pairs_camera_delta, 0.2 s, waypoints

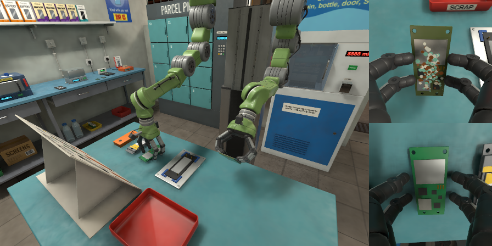R -147 130 778, 5 88 48, -77 -27 57, 60, tips 18 -38 146, 18 38 146, -18 38 146, -18 -38 146. L 159 125 592, -40 91 -14, -79 -26 55, 43, tips 18 29 131, 18 -29 131, -18 -29 131, -18 29 131. Base. Camera 1357, -5 -88 -48

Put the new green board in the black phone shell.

R: position x=+0 y=+0 z=+0 rotation rx=-0.1 ry=+0.0 rz=+0.1 grip=-2 thumb thumb_x=+0 thumb_y=+2 thumb_z=+0 index index_x=+0 index_y=-1 index_z=+0 middle middle_x=+0 middle_y=-2 middle_z=+0 ring ring_x=+0 ring_y=+1 ring_z=+0 | L: position x=+0 y=+0 z=+0 grip=-15 thumb thumb_x=+0 thumb_y=-6 thumb_z=-2 index index_x=+0 index_y=+8 index_z=-2 middle middle_x=+0 middle_y=+8 middle_z=-2 ring ring_x=+0 ring_y=-7 ring_z=-2
